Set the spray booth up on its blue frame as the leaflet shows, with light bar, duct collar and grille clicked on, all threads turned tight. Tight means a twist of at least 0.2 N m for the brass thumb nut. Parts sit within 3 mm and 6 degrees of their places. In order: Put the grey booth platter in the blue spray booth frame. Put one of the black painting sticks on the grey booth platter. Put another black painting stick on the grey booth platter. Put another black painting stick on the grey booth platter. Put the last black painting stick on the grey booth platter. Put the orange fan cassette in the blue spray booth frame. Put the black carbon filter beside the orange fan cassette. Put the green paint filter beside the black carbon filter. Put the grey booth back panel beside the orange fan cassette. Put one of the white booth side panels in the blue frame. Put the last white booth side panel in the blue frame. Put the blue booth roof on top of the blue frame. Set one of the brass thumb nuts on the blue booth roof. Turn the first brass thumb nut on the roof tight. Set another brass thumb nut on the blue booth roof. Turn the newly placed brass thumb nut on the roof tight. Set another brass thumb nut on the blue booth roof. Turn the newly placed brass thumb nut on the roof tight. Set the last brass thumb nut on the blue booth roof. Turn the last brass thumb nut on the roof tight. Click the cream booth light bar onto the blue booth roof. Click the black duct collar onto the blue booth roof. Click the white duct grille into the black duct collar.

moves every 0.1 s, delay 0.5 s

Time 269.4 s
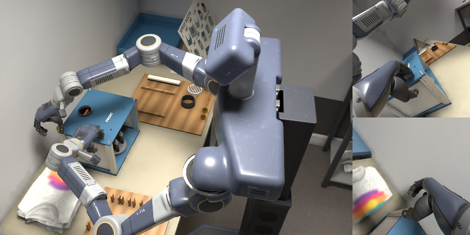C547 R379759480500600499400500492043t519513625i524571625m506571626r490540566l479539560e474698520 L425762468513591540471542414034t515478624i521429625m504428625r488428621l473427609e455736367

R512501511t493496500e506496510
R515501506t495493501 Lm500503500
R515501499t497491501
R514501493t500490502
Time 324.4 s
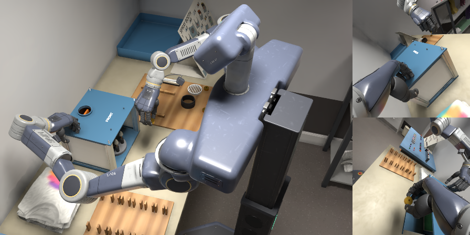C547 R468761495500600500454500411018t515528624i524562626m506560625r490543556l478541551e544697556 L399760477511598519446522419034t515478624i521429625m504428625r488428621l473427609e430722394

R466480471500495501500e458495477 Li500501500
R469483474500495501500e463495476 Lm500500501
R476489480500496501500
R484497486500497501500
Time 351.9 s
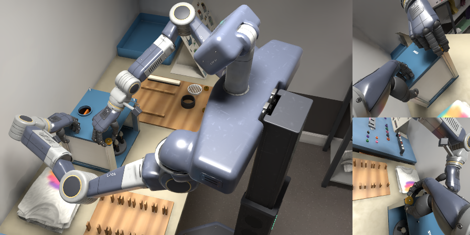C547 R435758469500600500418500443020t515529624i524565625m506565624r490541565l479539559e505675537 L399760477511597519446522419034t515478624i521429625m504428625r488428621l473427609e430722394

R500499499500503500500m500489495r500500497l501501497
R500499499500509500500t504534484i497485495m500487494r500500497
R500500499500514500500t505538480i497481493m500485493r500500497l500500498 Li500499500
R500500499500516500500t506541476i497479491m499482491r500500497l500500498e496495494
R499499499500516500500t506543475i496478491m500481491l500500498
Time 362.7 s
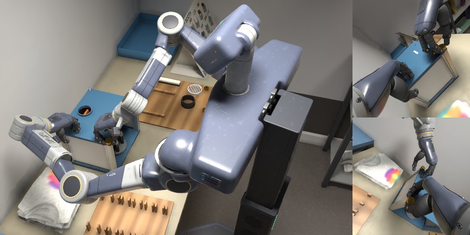C547 R435759468500600500404500527022t516528624i524563624m506569626r490543556l478541551e494679527 L399760477511597519446522419034t515478624i521429625m504429625r488428621l473427609e430722394

Rr500500502l500500502 Li499500500m499501501
Rr500500502
Rl501500501
Rr500499501l501500501
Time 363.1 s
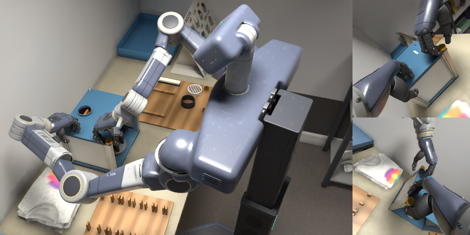C547 R435759468500600499404500527033t515523624i524571625m506571625r490541562l478540556e494679527 L399760477511597519446522419034t515478624i522429625m504429625r488428621l473427609e430722394

Rr500499501
Li500501501
Lm500501502
R500500500501501500500
hold
R500500501500500500500 Li501500500m501500501
hold
Li501500499
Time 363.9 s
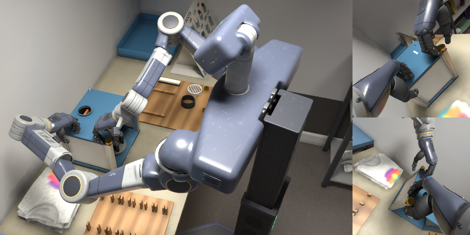C547 R435758468500600499404500527033t515522624i524571625m507571625r490540566l479540559e494679527 L400760477511597519446522419034t515478624i521429626m503429625r488428621l473427609e430722394

Li500500499
hold
R501500501500485500500 Lm500500501
R501500503500464500500e522496524
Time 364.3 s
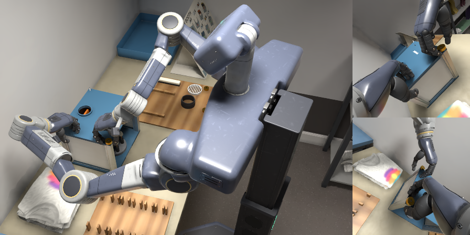C547 R435759468500600500404500528033t515522624i524571625m507571625r490540566l479540559e493679526 L399760477511597519446522419034t515478624i521429626m504429626r488428621l473427609e430722394

R501500504500459500500e523492522
R501499503499465500500e517489513
R501499501499469500500
R500499500500470500500 Lm499500501
R500500500499471500500
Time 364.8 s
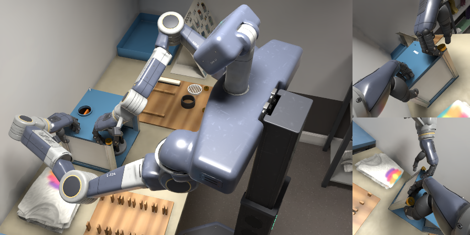C547 R435759468501600500401501511033t515522624i524571625m507571625r490540566l479540559e498678531 L399760477511597519446522419034t515478624i521429625m504428625r488428621l473427609e430722394

R500500500499472501500e508540516
R501500500500472501500e507554514 Li500500501m500501501
R501500500500480500500
Re501518502
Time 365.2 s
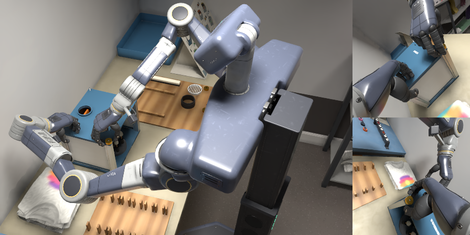C547 R435759469501600501409501459033t515522624i524571625m507571625r490540566l479540559e504676536 L399760477511597519446522419034t515478624i521429625m504428625r488428621l473427609e430722394

R500500500500498500500 Li499499500
R501500500i500498500m500499500
Rt500509500i500490500m500490500
Rt500511500i500489500m500489500
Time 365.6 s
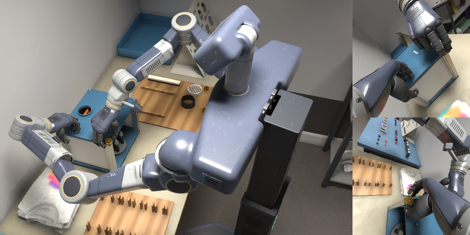C547 R435759469500600500433500426033t515522624i524571625m507571625r490540566l479540559e507693541 L399760477511597519446522419034t515478624i521429625m504429625r488428621l473427609e430722394

Ri500494500m500495500
Rt499500500m499498499 Li500499500
Rt502520493i498489496m499489495r500500499l500500499
Rt504538482i496479491m499480490r500500497l500500497
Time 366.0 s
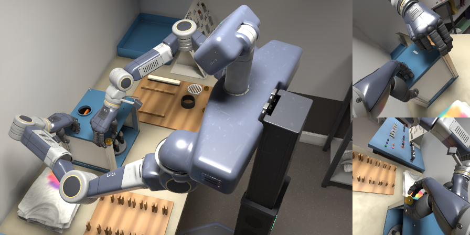C547 R435759469500600500436500423032t515523624i524570625m507570625r490540566l479540559e507695542 L399760477512597519446522419034t515478624i521429625m504428625r488428621l473427609e430722394

Rt507546473i496474488m499476487
Rr500500497 Li501500500
R500500500500506500500t506543475i497475489m499478488r500500497l501501498
R499500501500514500500t502537481i501477490m501483491l501501498 Li501500501
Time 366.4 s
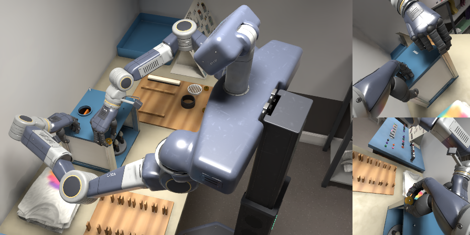C547 R435758469500600500436500423018t515529624i524562626m506563625r490540565l479540559e507695542 L399760477511597519446522419034t515478624i520429625m504428625r488428621l473427609e430722394

R500499500500518500500t498529487i499481493m502489495r500500497l500501498
R500499498500519501500t497526488i494486494m502490495l500500498 Lm500500502
R499499498501519500500t497522491i495488495m502491495r500501497l500500498e495478494
R499499499500519500500t499519493i496489496m501491496l500501498
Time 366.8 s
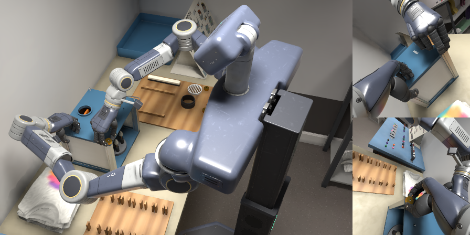C547 R435759469500600500433500426013t519532623i522562625m503559624r490540562l479540556e507694542 L399760477511597519446522419034t515478624i521428625m504429625r488428621l473427609e430722394

R499499500500519500500t501521492i497489496m501490496l500501498
R499500500500519500500t503528489i497486495m500487495r499501499
R499500501501519500500t504531487i497484494m500485493e491496491 Li500500499m500500501
R499499501501519500500t505532486m500485493r500501499
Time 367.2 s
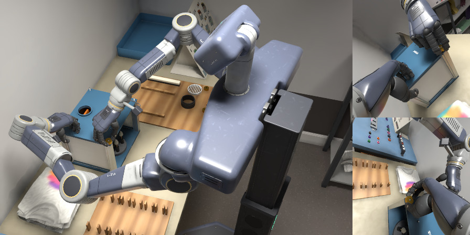C547 R435759469500600500415500447014t515531623i525561625m505561624r490540558l479541553e506686540 L399760477511597519446522419034t515478624i521429626m504429626r488428621l473427609e430722394

R499500501500519500500t506534484i495484493m500484492r500501499
R499500501500519500500t506533485r500502499
R499499501500519500500t506532486m499485493e489500489
R499500501500519500500i497485494
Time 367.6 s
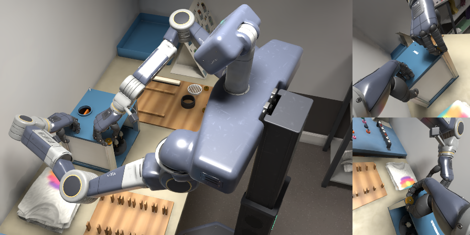C547 R435759469500600500404500473014t513531623i525560625m506561625r490542557l478542551e503682538 L399760477511597519446522419034t515478624i521429626m504429626r488428621l473427609e430722394

R499500501501519500500t507531486 Lm500500501
R499499501501519500500t507531487m500486494
R499500501500514500500t508530488i496486495e492499491
Rt508529488i496487495
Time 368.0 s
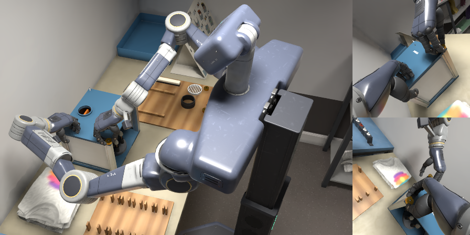C547 R435759469500600499400500501015t512531623i524560625m506561625r490543556l478542551e499683534 L399760477511597519446522419034t515478624i521429625m504429625r488428621l473427609e430722394

R499499502501502499500t509528489i496488495m500487494
Rt509527489
Rt509526490i497488495m500488495
R500500502
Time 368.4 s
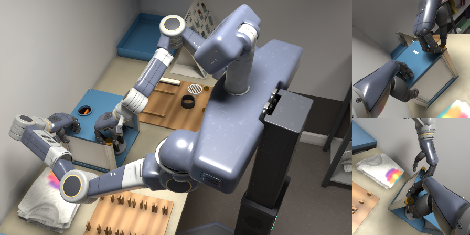C547 R435759468499600499403500526014t511531623i525559625m505561625r490543556l478542551e495684529 L399760477511597519446522419034t515478624i521429625m504428625r488428621l473427609e430722394

R500500500500500500500t509527489 Li499500501
R500500500 Lm500501501
hold
hold
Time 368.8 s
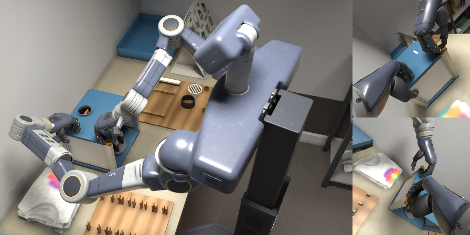C547 R435759468500600500404500527015t512530623i524559625m505561625r490543556l478542551e494683529 L399760477511597519446522419034t515478624i521429625m504428625r488428621l473427609e430722394

Lm501501501
Rt505514496i498493498m500493498
Rt499500500i500499500m500499500
Rt500499500i500502500m500501500
Rt500498500i500503500m500503500
Rt501498500i500504500m500504500 Li500500499
Rt502494500i500509500m500508500r500499502l500499501
Rt503494500i499508500m501506500r500496504l501497503
Rt502497500r500499505l500498505
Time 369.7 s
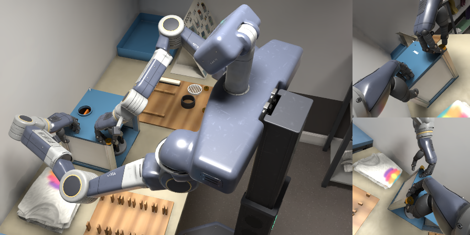C547 R435759468500600500404500527017t512529624i525560625m505562625r490543556l478542551e494683529 L399760477511597519446522419034t515478624i521429626m504429625r488428621l473427609e430722394

Rm501501500r500499503 Lm500500501
Rr500501504l500500502
Rl500501503
Rt501500501r500501503 Lm499501501
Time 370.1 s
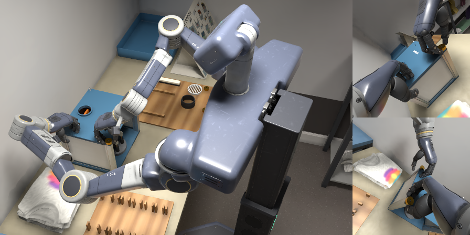C547 R435759468500600500404500527028t513524624i525567625m505569625r490542557l478541551e494683529 L399760477511597519446522419034t515478624i521429625m505429625r488428621l473427609e430722394

Rr500500502l501500502
Li500500501
Rr500499501l501500501
Rr500499501l500500501
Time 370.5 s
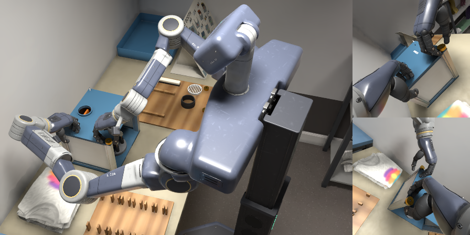C547 R435759468500600500404500527033t514522624i524571625m506571625r490541562l478539556e494683529 L399760477511597519446522419034t515478624i521429625m504428625r488428621l473427609e430722394

Lm500501501
R501500501500489500500 Li501500500
R501500502500469500500e519497520
R501500502500459500500e523493522
R501499501499462500500e519490516
R501499500499466500500 Lm500501501
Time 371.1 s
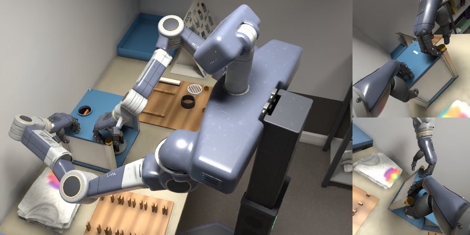C547 R435759468500600500404500527033t515522625i524571625m506571625r490541565l479539559e494683529 L399760477511597519446522419034t515478624i521429626m504428625r488428621l473427609e430722394

R500499500499468500500
R500500500499470500500
R500500501500471501500
R500500500500472501500
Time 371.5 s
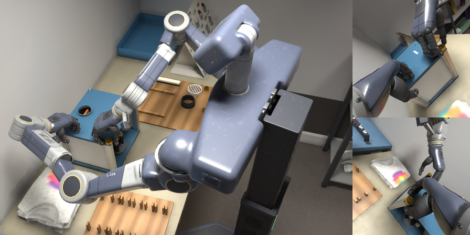C547 R435759469501600501402501483033t515522625i524571625m506571625r490540566l478539559e502680536 L399760477511597519446522419034t515478624i521429625m504429625r488428621l473427609e430722394

R501499500499481500500
R501500499 Li499500500
hold
Rt500504500i500497500m500497500
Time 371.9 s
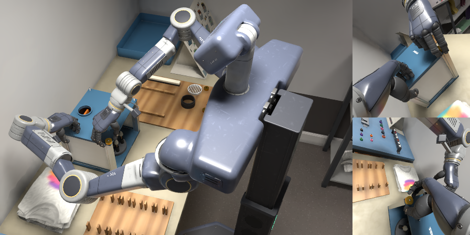C547 R435759469501600500420501440033t515522625i524571625m506571625r490540566l478539559e506686541 L399760477511597519446522419034t515478624i521429626m504429625r488428621l473427609e430722394

Rt500511500i500489500m500489500
Rt501512497i499495499m500495498l500500499
Rt500502500i500499500m500498500l501500500
Rt500504499i500499500m500498500
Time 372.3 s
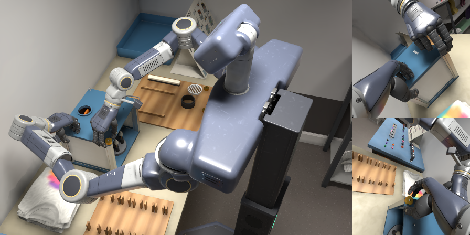C547 R435759469500600499435500424033t515522625i524571625m506571625r490540566l478539559e506693541 L399760477511597519446522419034t515478624i521429625m504429625r488428621l473427609e430722394

Rt502523492i499488497m500488496r500500499l500500499
Rt505541480i497479492m499480490r500500497l500500497 Li500499500m500500501
Rt507548472i496476490m499476487
Ri496477490r500500497l501501497
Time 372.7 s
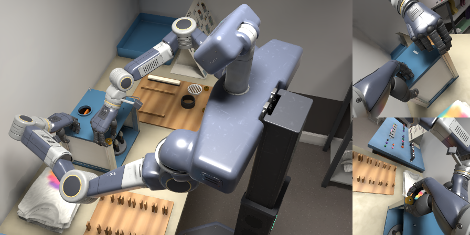C547 R435759469500600500435500424020t515529624i524564625m506565625r490540566l478539559e506693541 L399760477511597519446522419034t515478624i521429625m504429625r488428621l473427609e430722394

R500499499500507501500i496476490r500500497
R499499499501515500500t505544474m502481490l500501498 Lm501500501
R500499498500518500500t504540478i494479491m502485492r500500497l500500498 Li501499500
R499499498500519500500t503534483i492483493m503489494l500500498
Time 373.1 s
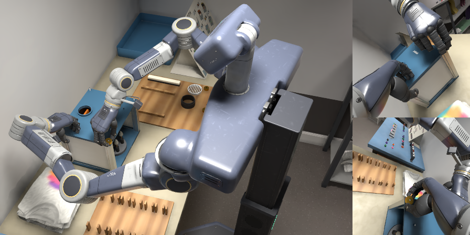C547 R435759469500600500435500424015t516532624i524562625m505562624r490540564l479539557e507693541 L399760477511597519446522419034t515478624i521429625m504429625r488428621l473427609e430722394

R499499498500519500500t504529487i493486494m504491496r500501497l500501498
R499499499500519501500t505525490i495487495m502491496l500501498 Lm500499502
R498499499500519501500t507523492i496488496
R498499500501520500500t508521492i496489496m501491496r499501499l500501499e492492491
